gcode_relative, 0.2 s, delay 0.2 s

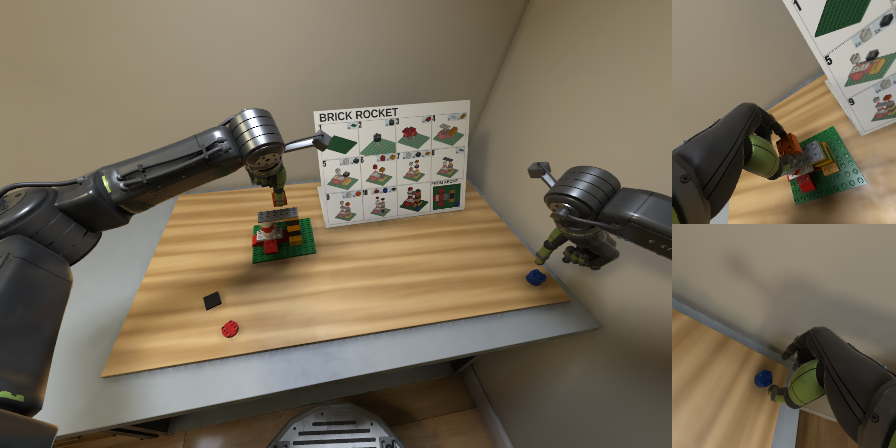R 400 -478 93, 1 1 -100, 3 -100 -1, 28, tips 15 17 124, 15 77 125, 6 43 74, -10 40 66, -21 39 60. L 554 113 155, 0 2 -100, -97 -25 -1, 13, tips 15 -29 124, 15 -69 125, 6 -44 63, -10 -42 57, -22 -41 52. Base. Head -2 46. Camera 102 -5 525, 69 -2 -72, -3 -100 0

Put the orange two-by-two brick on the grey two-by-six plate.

T1 G91 G1 X0.0 Y0.3 Z0.2 A0.0 B0.0 C0.0 S27.9
T2 G91 G1 X-0.4 Y-1.8 Z-4.7 A0.0 B0.0 C-0.5 S0.0
T2 M100 (ring) -0.1 -1.0 -0.9
